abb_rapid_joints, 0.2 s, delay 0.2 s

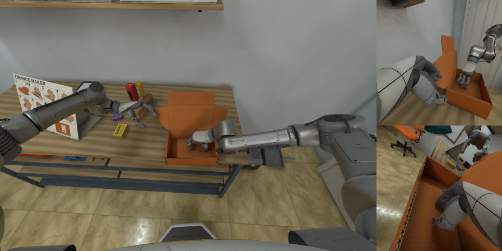R joints 53 49 -91 109 40 -25 23, 535 -69 820, 3 5 -100, 36 93 6, 34, tips 15 26 134, 25 76 135, 6 76 135, -12 76 131. L joints 51 55 -58 81 142 -51 -40, 624 168 962, -35 -60 -72, -62 72 -30, 49, tips 13 -18 134, 25 -84 135, 6 -83 135, -12 -84 131. Torso joints 809. Base. Head -3 50. Camera 130 -2 1503, 64 -3 -77, -5 -100 0
T_ROB_R: MoveAbsJ [53.3,48.9,-91.4,108.6,39.8,-25.4,22.9], vmax, fine, tool0;
T_ROB_R: g_MoveTo 33.8;
T_ROB_R: Set_thumb [14.5,26.0,134.1];
T_ROB_R: Set_index [24.7,75.9,135.0];
T_ROB_R: Set_middle [6.5,76.1,135.2];
T_ROB_R: Set_ring [-11.8,76.5,131.4];
T_ROB_L: MoveAbsJ [50.9,55.2,-58.0,80.7,142.0,-50.8,-40.4], vmax, fine, tool0;
T_ROB_L: g_MoveTo 49.2;
T_ROB_L: Set_thumb [13.2,-17.8,134.0];
T_ROB_L: Set_index [24.6,-83.5,135.1];
T_ROB_L: Set_middle [6.3,-82.9,135.4];
T_ROB_L: Set_ring [-12.1,-84.1,130.8];
Set_torso [809.0];
Set_base [0.0,0.0,0.0];
Set_head [-2.9,49.9];

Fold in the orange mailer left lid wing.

T_ROB_R: MoveAbsJ [51.6,48.4,-91.3,107.0,39.0,-23.6,22.3], vmax, fine, tool0;
T_ROB_R: g_MoveTo 42.8;
T_ROB_R: Set_thumb [12.7,16.9,135.3];
T_ROB_R: Set_middle [6.5,76.5,135.7];
T_ROB_L: MoveAbsJ [44.0,50.6,-47.5,74.2,141.9,-52.8,-30.2], vmax, fine, tool0;
T_ROB_L: g_MoveTo 49.7;
T_ROB_L: Set_thumb [13.5,-18.5,134.1];
T_ROB_L: Set_index [24.6,-82.9,135.2];
T_ROB_L: Set_middle [6.3,-84.2,136.1];
T_ROB_L: Set_ring [-11.1,-84.0,131.8];
Set_head [-3.1,49.9];
